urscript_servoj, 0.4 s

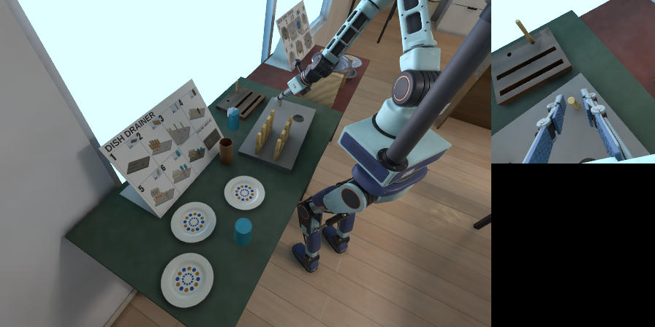R joints 26 49 45 135 36 -37 123, 504 129 77, 56 16 -82, 28 -96 0, 32. Torso joints 404. Base. Camera -308 780 796, 55 -33 -77, -46 -89 4
servoj([0.4569, 0.8515, 0.7802, 2.3488, 0.6319, -0.6454, 2.1465])
rq_move(196)
set_torso([0.404])
set_base([0.000, 0.000, 0.0000])

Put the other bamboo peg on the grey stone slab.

servoj([0.4680, 0.7427, 0.8069, 2.3681, 0.7102, -0.5731, 2.1295])
